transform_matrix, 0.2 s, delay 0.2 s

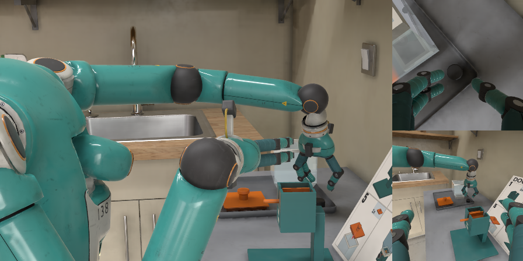R 388 -46 279, 35 92 -17, 94 -34 7, 126, tips 0 -75 146, 12 74 147, -12 74 147. L 646 366 77, 18 28 -94, 71 -70 -7, 40, tips 0 29 145, 12 -28 147, -12 -28 146. Base. Camera 232 -974 529, 8 97 -22, 100 -9 -2
right matrix: -0.007 0.936 0.352 0.388 0.183 -0.345 0.921 -0.046 0.983 0.071 -0.169 0.279; gripper: 0.126; thumb: 0.000 -0.075 0.146; index: 0.012 0.074 0.147; middle: -0.012 0.074 0.147
left matrix: 0.682 0.709 0.180 0.646 0.655 -0.702 0.280 0.366 0.325 -0.073 -0.943 0.077; gripper: 0.040; thumb: 0.000 0.029 0.145; index: 0.012 -0.028 0.147; middle: -0.012 -0.028 0.146
base: 0.000 0.000 0.000

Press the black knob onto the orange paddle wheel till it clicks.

left matrix: 0.690 0.703 0.175 0.649 0.648 -0.707 0.285 0.377 0.324 -0.083 -0.942 0.041; index: 0.012 -0.027 0.146
